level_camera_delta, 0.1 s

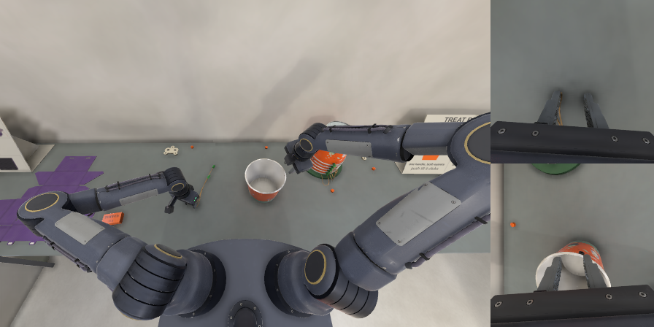R 180 583 401, -9 97 22, 35 24 -91, 34. L -254 762 315, 0 100 0, -92 0 39, 36. Base. Head 0 54. Camera 776, 0 81 58, 100 0 0

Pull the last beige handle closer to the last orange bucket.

R489501505499508501491 L499482501500500500501 B500500500 E500500
